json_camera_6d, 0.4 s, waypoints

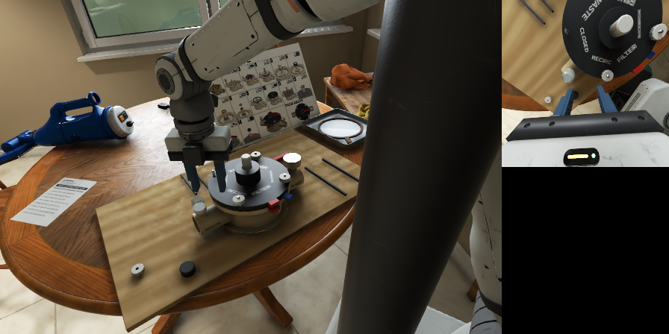R -84 36 585, 9 82 57, 99 0 -16, 44. Base. Camera 529, -10 -81 -57
{"arm": {"position": [-0.084, 0.036, 0.585], "rotation": [0.130, -0.576, 0.807, 0.987, -0.002, -0.160], "gripper": 0.044}, "base": [0.000, 0.000, 0.000]}

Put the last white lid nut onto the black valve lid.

{"arm": {"position": [-0.143, 0.085, 0.583], "rotation": [-0.303, -0.518, 0.800, 0.949, -0.244, 0.202], "gripper": 0.044}, "base": [0.000, 0.000, 0.000]}
